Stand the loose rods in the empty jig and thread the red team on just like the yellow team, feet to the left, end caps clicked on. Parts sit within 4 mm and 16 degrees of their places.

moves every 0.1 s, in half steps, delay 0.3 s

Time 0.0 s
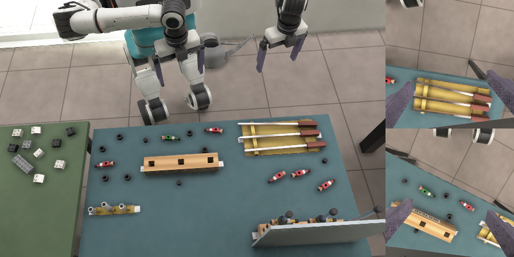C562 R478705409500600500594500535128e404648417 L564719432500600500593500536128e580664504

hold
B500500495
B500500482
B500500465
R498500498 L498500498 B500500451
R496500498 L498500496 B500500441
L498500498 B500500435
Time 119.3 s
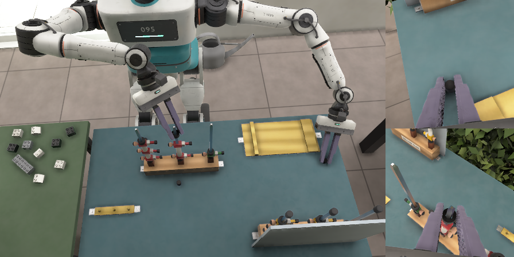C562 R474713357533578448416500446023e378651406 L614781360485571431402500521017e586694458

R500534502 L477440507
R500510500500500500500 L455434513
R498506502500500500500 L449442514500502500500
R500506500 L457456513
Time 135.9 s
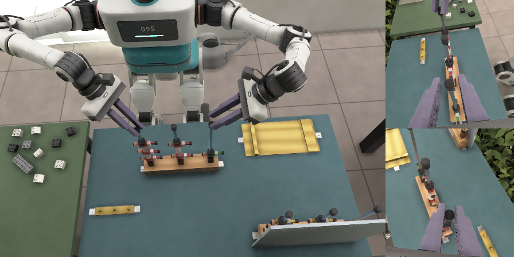C562 R447700356550582473454499411017e351655415 L503696361430571496494500600030e571684426

L587546525502486500500
L579544522500488500500
L564536517500490500500
L547528511502492500500
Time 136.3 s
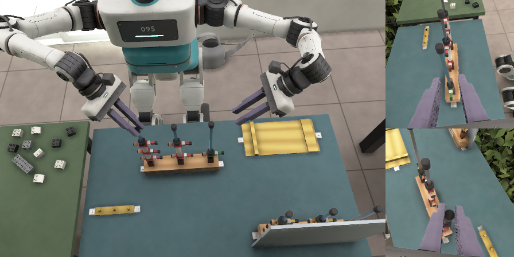C562 R447700356550582473454499411017e351655415 L523702367430571489485501599030e580688440

L526516503
L508506497502498500500
hold
hold
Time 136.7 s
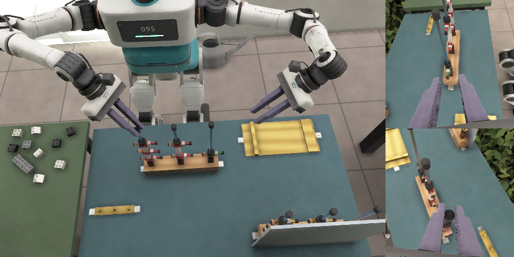C562 R447700356550582473454499411017e351655415 L536709371431571483478501597030e585690452

hold
hold
L500504496
L499504494
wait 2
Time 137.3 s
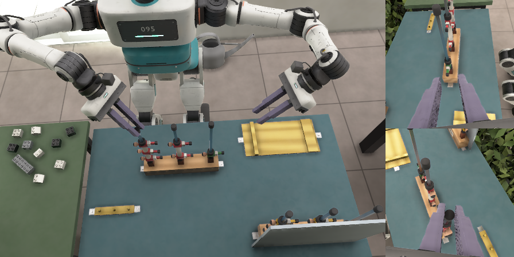C562 R447700356550582473454499411017e351655415 L538710372431571483476500597030e585690453

hold
R496524500504500504500
R496508500502498500513
R498504500
hold
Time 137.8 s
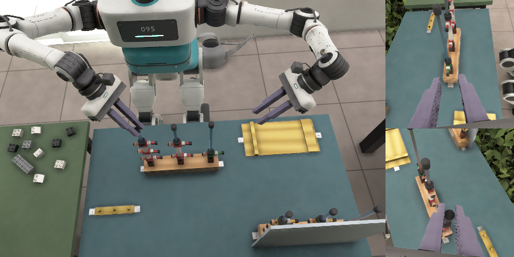C562 R447700356550582473454499411017e351655415 L538711371431571483476500597030e585690453

hold
hold
hold
R500496500
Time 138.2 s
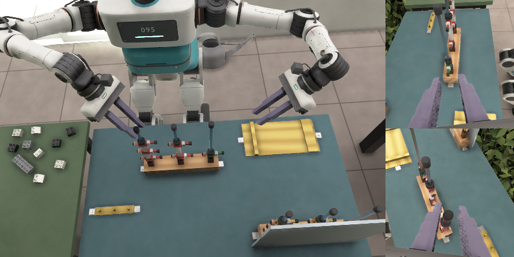C562 R446701356551582474455500411029e350656415 L538711371431571483476500597030e585690452

R498478502
R495462511
R492460535
R492468555
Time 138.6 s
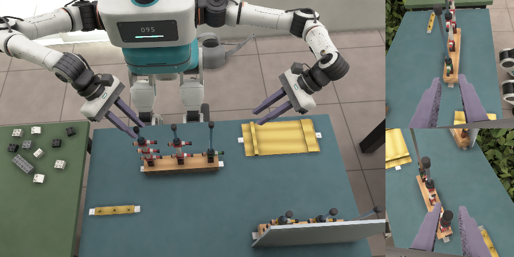C562 R446700356551582474455500411030e350655415 L538711371431571483476500597030e585690452

R493482563
R496494559e477486529
R497500545
R497500532
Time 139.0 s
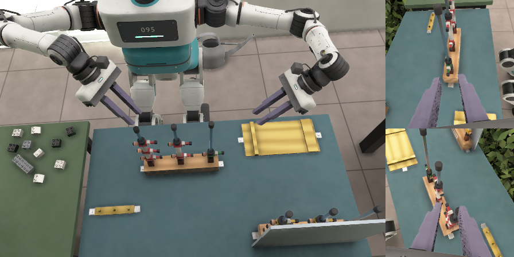C562 R445692365551582474455500411030e348652419 L538711371431571483476500597030e585690452

R500500516
hold
hold
hold
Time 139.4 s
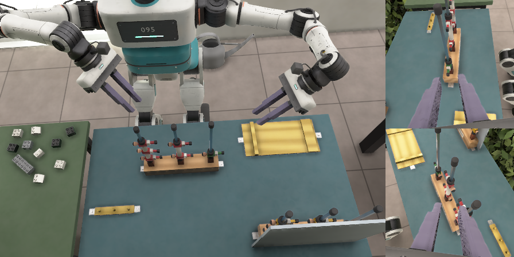C562 R444692373551582474455500411030e344650423 L538711371431571483476500597030e585690452

hold
hold
hold
hold
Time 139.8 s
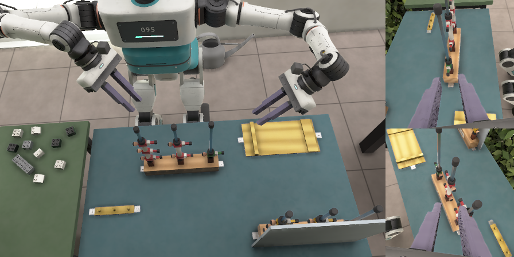C562 R444692374551582474455500411030e344650424 L538711371431571483476500597030e585690452

hold
hold
hold
hold
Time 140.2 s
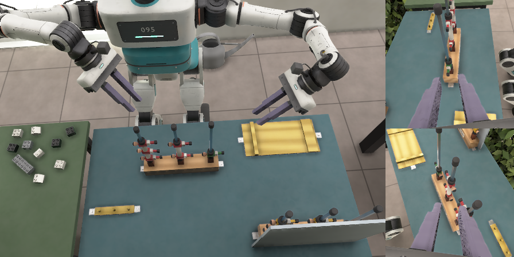C562 R444692374551582474455500411030e344650423 L538711371431571483476500597030e585690452

hold
hold
hold
hold
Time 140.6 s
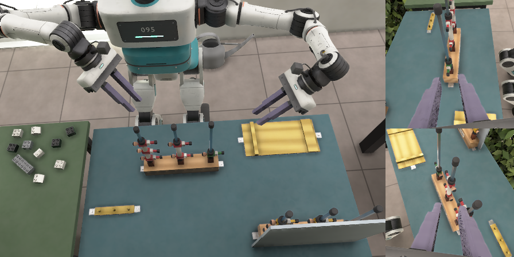C562 R444692374551582474455500411030e344650423 L538711371431571483476500597030e585690452

done
